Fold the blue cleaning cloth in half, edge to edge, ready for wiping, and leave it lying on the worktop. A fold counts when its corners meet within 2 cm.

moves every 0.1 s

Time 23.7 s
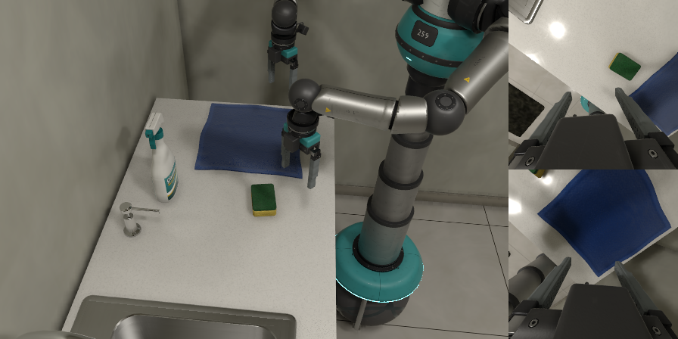C545 R516720552500600501437500577080e530636613 L522715457499600499437500577080e588655442

hold
R504498499500502500500e510522507 L500500504500502500500
R509495501500505500500e522543512 L499499509500505501500
R512493504500510501485e524538512 L499498516500508502485
R512490503500514502500 L499497522499512503500
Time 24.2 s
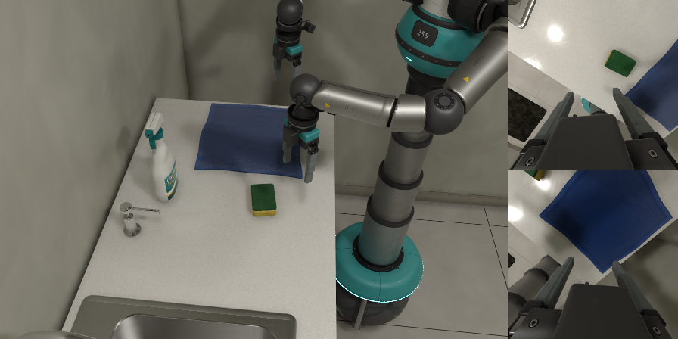C545 R519718553500600500443500582071e537649617 L522714460498600499442499581071e588655443

R507488498500517502476 L498497527499514503476
R499488492499518502500 L497497529499515503500
R492490488499515502476 L497497527499514503476
R488493487499512501500 L498497523500512502500
R485495487500510501500 L499498518500509502500
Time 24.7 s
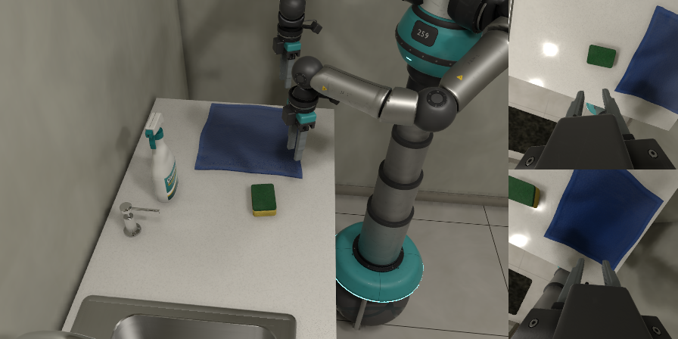C545 R518712548496600500470499595032e534646614 L520713475492600499466498594032e586656446

R484495487500509501500 L499498517500508502500
R478495483499510501500 L499498519500509502500
R469495475499512501500e490548466 L498497524499512502500
R461495469499512501500e483538458 L498497526499513502500
R457496467500511501497e478518458 L498497524500512503497
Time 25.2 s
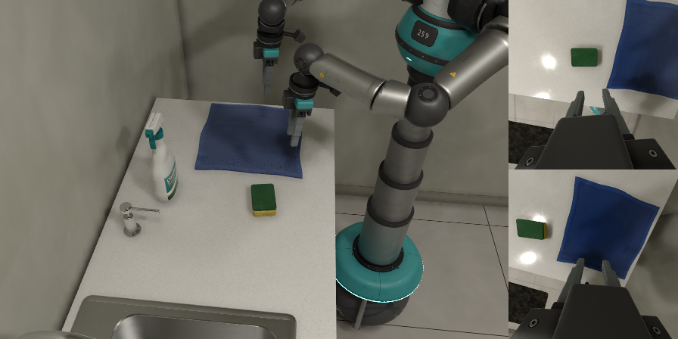C545 R502710536495600500491499600032e527662600 L520711487488599500486499599032e583656449

R457497470500509502500e479507460 L498498521500510502500
R457497470499508502500e480501461 L499498520500509502500
R456498470499507502500e482500460 L499498519499509502500
R455498470499507502500 L499498518499508502500
R456499470499506502500 L499498516500508501500
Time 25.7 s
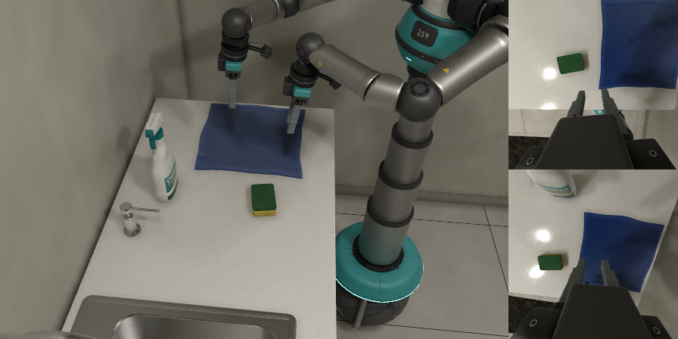C545 R479710520493600501506499600029e517664577 L519710498484599501502500600029e580656453

R456499470499505502500 L500498516500508501500
R461499474500504502500 L500499513500506501500
R470500481500503502500 L500499510500504501500
R481500489 L500499506500503501500
R492500496
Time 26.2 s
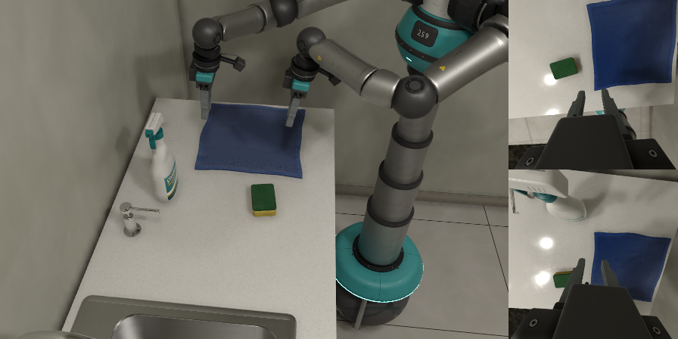C545 R463710509492600502511499599029e513660557 L519710503483598502512500599029e578656456

L500500501
hold
hold
R500502500 L500501500
R500506500e500504501 L500505500e499503500
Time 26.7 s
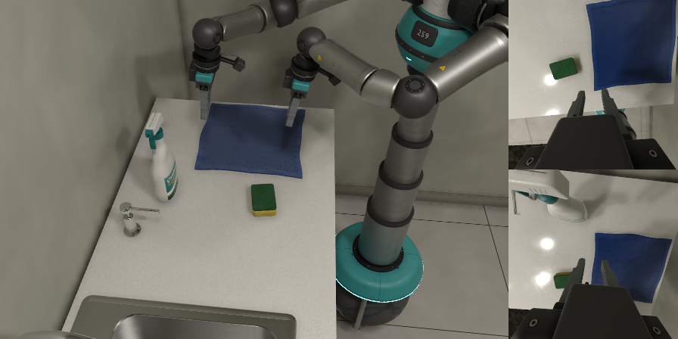C545 R463710509491600501511500599029e513660557 L519710503483598502512500599029e578656456

R500512500e500511501 L500512500e499509499
R500517500e500518501 L500518500e499517500
R500522500e500522500 L500522499e500522500
R500526500e501523500 L500526500e501524501
R500524500e501522500 L500524500e500522501
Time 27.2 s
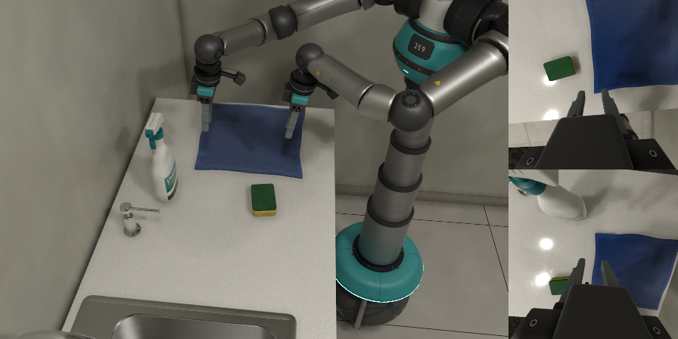C545 R463722509491600501511500599029e513669557 L519722503483598502511500599029e578665456

R500523500e500521500 L500523500e500521500
R500521500e500521500 L500521500e500521500
R500520500e500520500 L500520500e500521500
R500520500e500520500 L500519500e500520500
R500519500e500520500 L500519500e500519500
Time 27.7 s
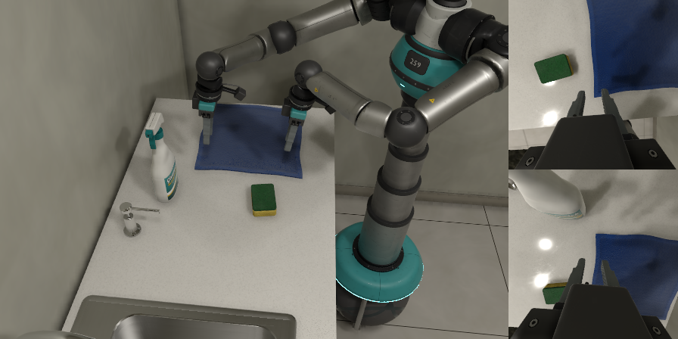C545 R463733509491600501511500599029e514680557 L519733503483598502512500599029e578676456

R500519500e500520500 L500520500e500519500
R500520500e500520500 L500520500e500520500
R500520500e500520500 L500520500e500521500
R500520500e500520500 L500520500e500520500
R500520500e500520500 L500520500e500520500
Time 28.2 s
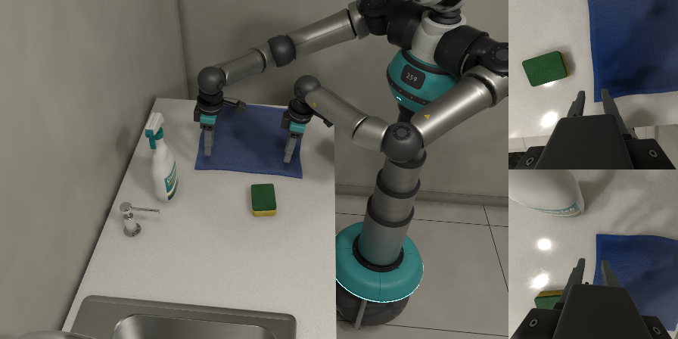C545 R463744509491600501511500599029e514691557 L519744503483598502512500599029e578687456

R500519500e500520500 L500519500e500519500
R500518500e500519500 L500518500e500519500
R500518500e500518500 L500518500e500519500
R500516500e499517500 L500516500e499518500
R500511500e499515500 L500511500e499514499
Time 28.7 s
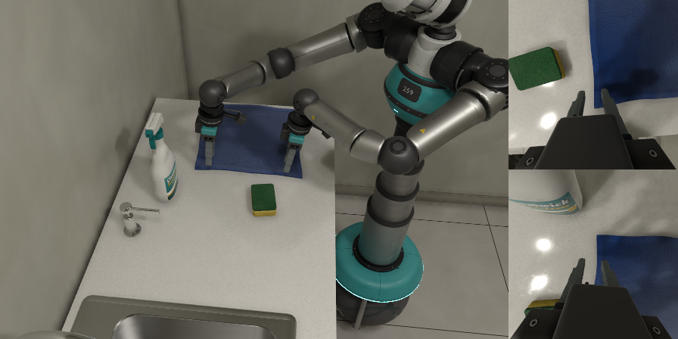C545 R463753509491600501511500599029e514701557 L519753503483598502512500599029e578697456

hold
hold
hold
hold
hold
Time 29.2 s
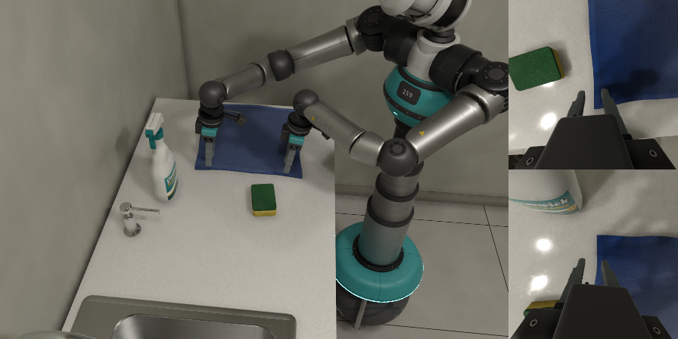C545 R463753509491600501511500599029e513703557 L519753503483598502512500599029e578699456

R500501500
hold
L500501500
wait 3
R500510503 L498509501
R500519506 L497519501
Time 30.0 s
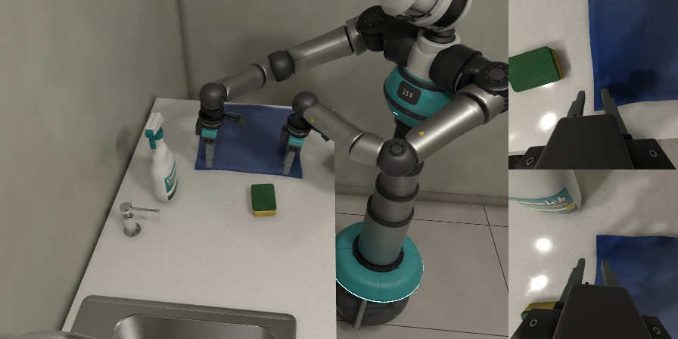C545 R463755510491600501511500599029e514704558 L518755503483598502511500599029e578699456

R500524507 L497524501
R500522504 L498522501
R500517501 L500517501
R500512500 L500512500
R499507500 L500510500
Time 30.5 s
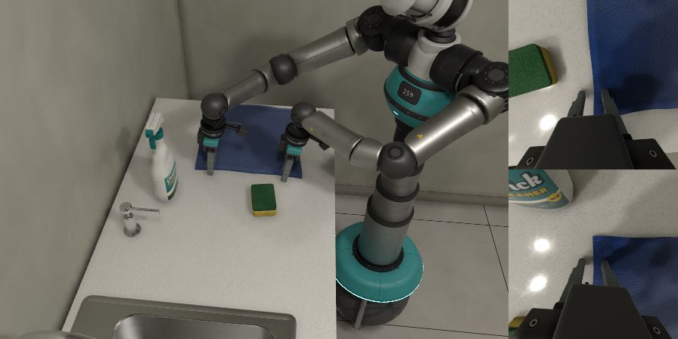C545 R464765512491600501511500599029e515707559 L517763503482598503512499599029e579703458

hold
hold
R499503503500501499491 L501506503499500499491
R500503506499501499479 L501503505499500499480
R500503508 L501503507
R500503506500500500480 L501503505499500500483
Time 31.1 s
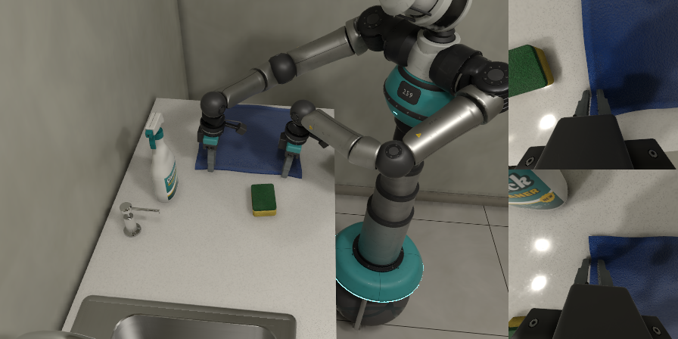C545 R464765513492600501512500599015e515708560 L518763505483598503512499599013e578703459

R500503504 L501503503
R501503505 L501503502
R501504504500500500500 L501503502
hold
hold
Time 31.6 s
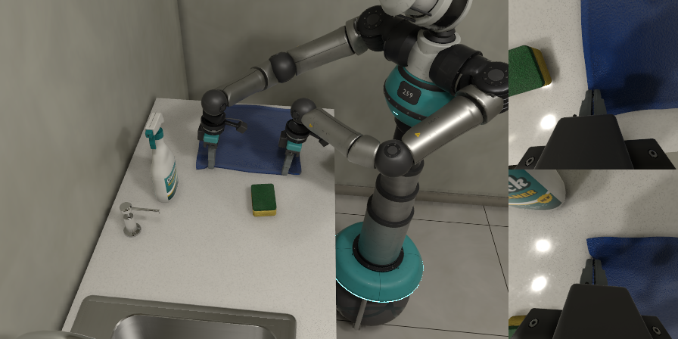C545 R464764514491600500512501599002e515708562 L518763507482598502512500599002e578703460

R501496507 L501494505
R502485513 L502485511501500500500
R503473523499500499500 L502473521504500501500
R503465532498500500500 L504467529507500502500
R504468540497500500500 L504469537509501503500
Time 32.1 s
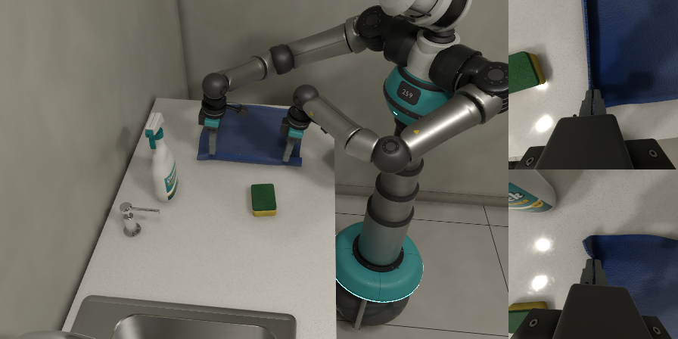C545 R464754523491600499512502599002e515705572 L519753515481598508512495599002e576701461

R504473546496500500500 L504474542511501503500e495497508
R504480550496500500500e511483551 L505480546514501504500e497503508
R504486551495500500500 L506486547515502505500
R505491553495500500500 L506492548516502505500
R505497553495500501500 L506497548516501504500
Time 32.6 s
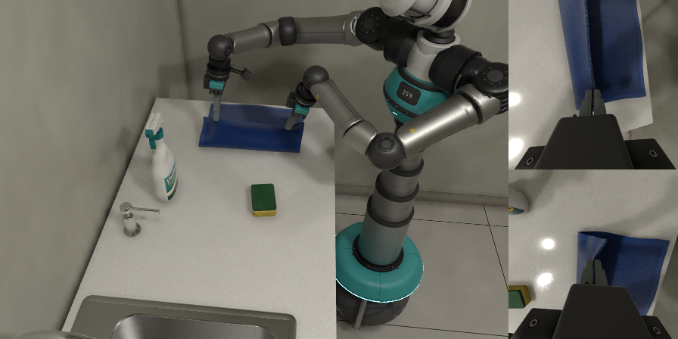C545 R467744549491599491512510599002e522696598 L521743539474591532516472595002e575704467

R504503553495500501500e525451546 L507502548516501505500
R504507552495500501500e522430536 L507507549516501505500
R504512549495500501500e516432519 L507514547515502505500
R503518546495500501500e512453508 L506520543513502504500
R501522540496501501500 L505524536510501503500e509518515
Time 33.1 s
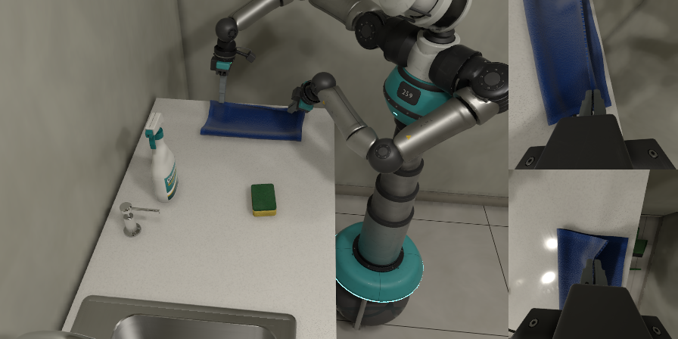C545 R469749576490598483511518598002e532667614 L524748564467577556522449583002e579716475

R501524531498501501500 L505525528507501502500e503508510
R500523520 L503523518e499500504
R500518512 L502519509501500501500e497496502
R500511505 L502511504500500500500e498496500
L501505500
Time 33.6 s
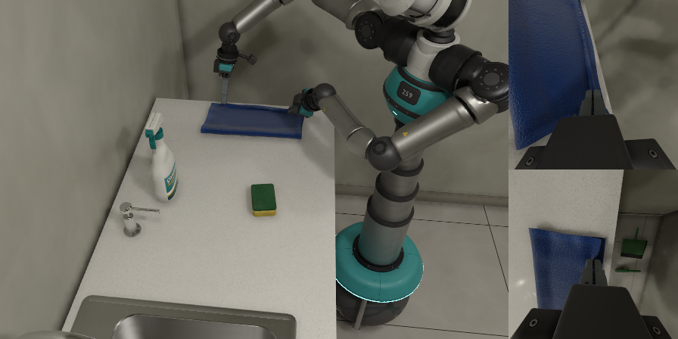C545 R470759586489598481512520597002e532667615 L525758574465571561524444579002e579717479

hold
hold
R499500499500500500524 L501501498500500500524
hold
hold
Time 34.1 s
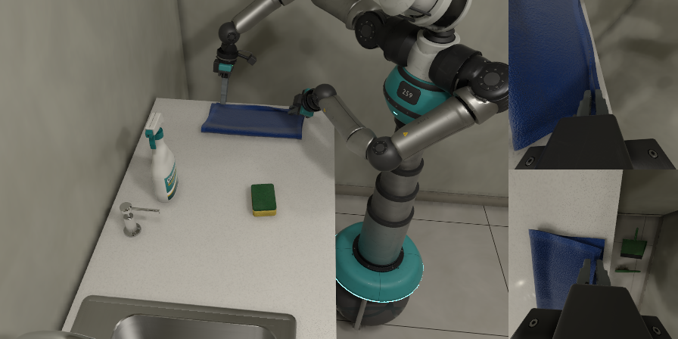C545 R469759587489598481512520597014e532668615 L525758574466571561524444579012e579717479

hold
hold
hold
R500499499 L500500499
R500493500 L500494500
R501485500500500500523 L500486499500500500524
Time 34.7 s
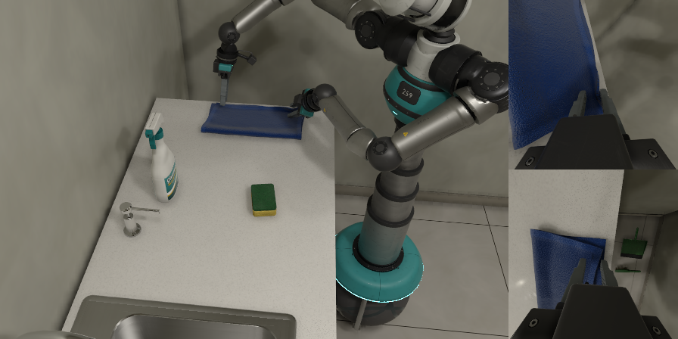C545 R469758586489598481512520597026e532667615 L525757573466571561524444579026e579717478

R501473501 L501474498
R501464502500500500540 L502466495500500500540
R501459503499500500539 L504462492500500500540
R503460503499500500532 L505464490500500500534
R502467503 L505471491e494485489
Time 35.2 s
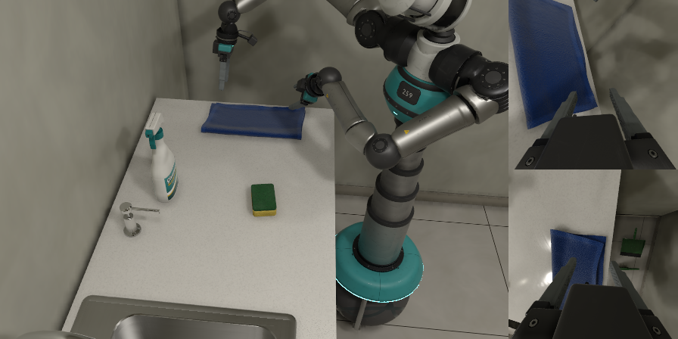C545 R470740587489597480512521597066e537656616 L527740570466571561524444579064e576711474

R502476503 L504480492
R501487502 L502489495
hold
hold
R499500500
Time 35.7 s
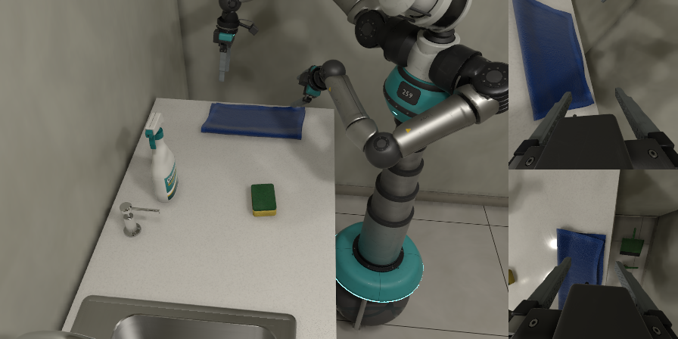C545 R471733588489597480512521597080e539653616 L528735568466571561524444579080e575708471

hold
R501502499501500500460
R504513498506499499460
R506525497510499499460
R506532496511499499462e487504491 L500500500
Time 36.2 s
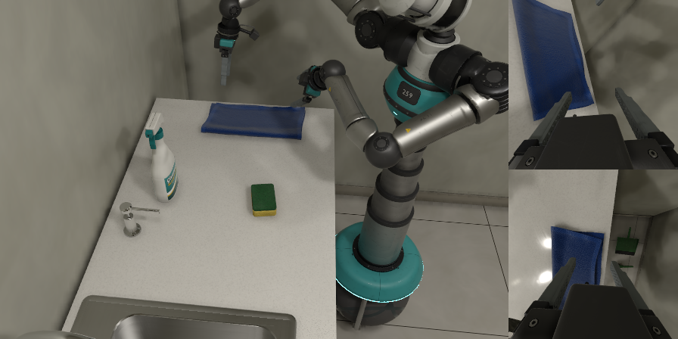C545 R472738587490599488511513599058e537653615 L528735568466571561524444579080e575708472

R505532498510499499500
R504532499508499499500
R502532499506500499500
R501532500
R501531500501500500500
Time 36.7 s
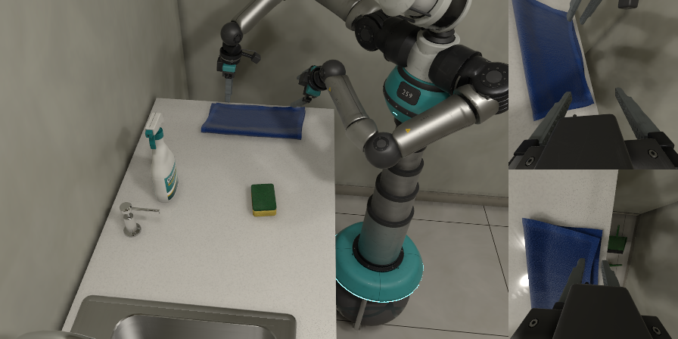C545 R474756586492600501510500599029e531662612 L528735568466571561524444579080e575708472

R501524499
R500516499
hold
R500502500
hold
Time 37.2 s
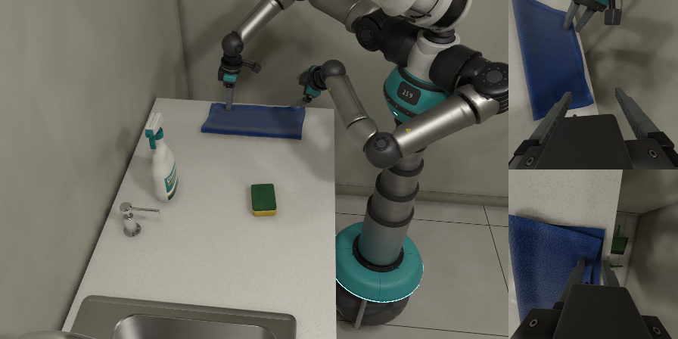C545 R474763586491600501510500600029e530668612 L528735568466571561524444579080e575708472

hold
R500501497500500500490
R499501494500500500490
R499501493500500500490 L500500500
R500501494501500500490
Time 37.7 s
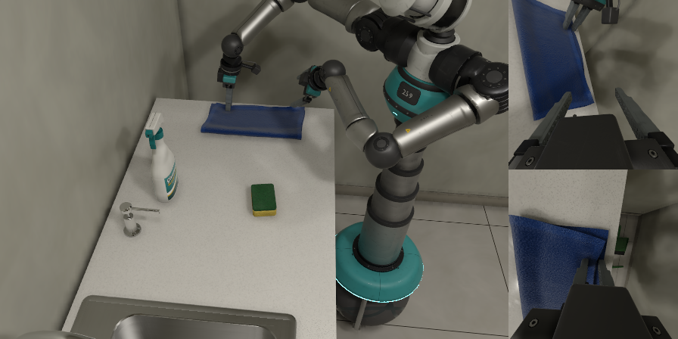C545 R474763584491600501510500600014e530670613 L528735568466571561524444579080e575708472

R500501495500500500491
R500502497500500500495
hold
hold
hold
R496493501
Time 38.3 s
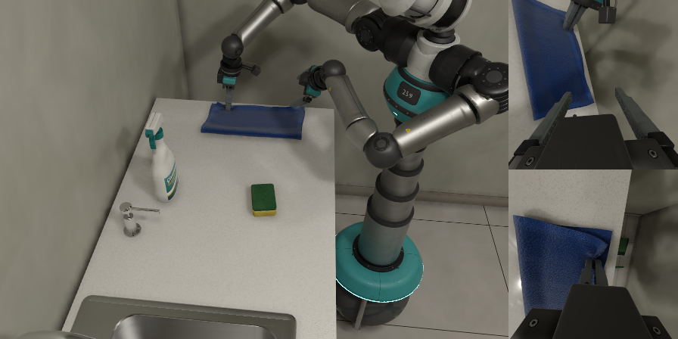C545 R473763583491600501510500600003e530671613 L528735568466571561524444579080e575708472

R492486503
R490491503
R493501503
R497505502
hold
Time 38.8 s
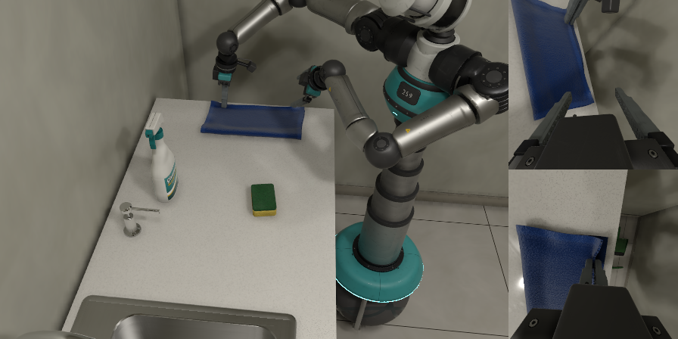C545 R470761584491600501510500600003e530674613 L528735568466571561524444579080e575708472

hold
hold
R500501500500500500523
hold
hold
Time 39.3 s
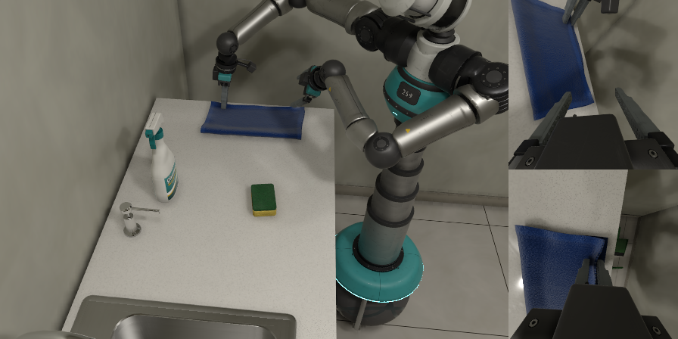C545 R470761584491600501510500600018e530674613 L528735568466571561524444579080e575708472

hold
hold
hold
R500496500
R500489500
R500479500500500500523
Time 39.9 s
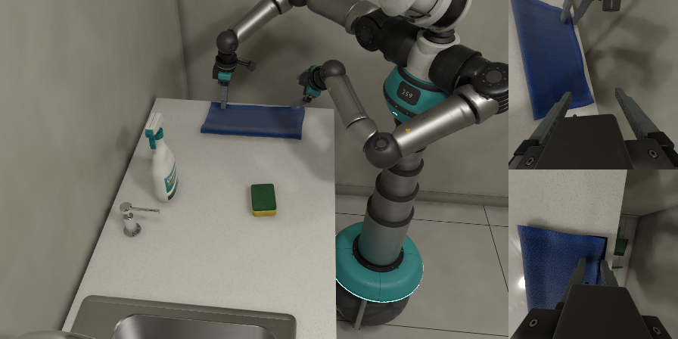C545 R470759584491600501510500600026e530672613 L528735568466571561524444579080e575708472

R500468500e502467497
R501460500500500500540e504465497
R502458500500500500540e507470499
R502463500500500499533e507477499
R501470501500500499500
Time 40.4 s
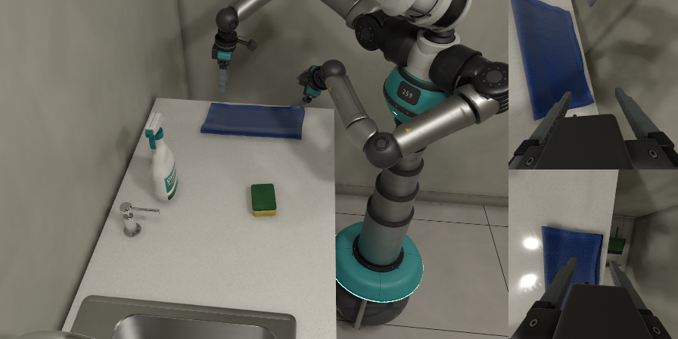C545 R470739584491600501510500600064e532656612 L528735568466571561524444579080e575708472

R500481500
hold
R500499500
hold
hold
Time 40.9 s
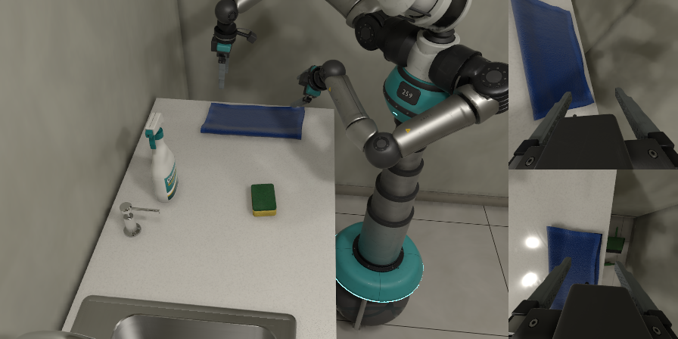C545 R470735584491600501510500600079e533654612 L528735568466571561524444579080e575708472

hold
hold
hold
hold
hold
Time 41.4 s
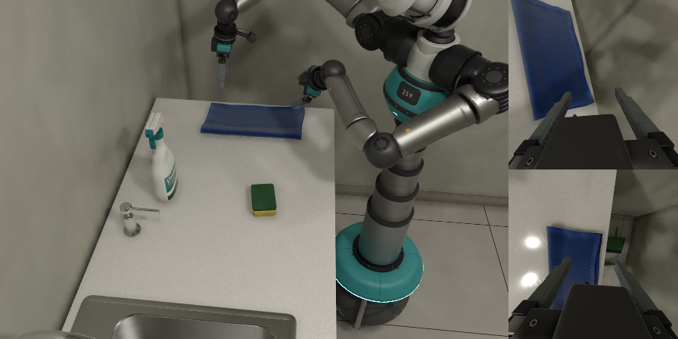C545 R470735584491600501510500600079e533654611 L528735568466571561524444579080e575708472

done
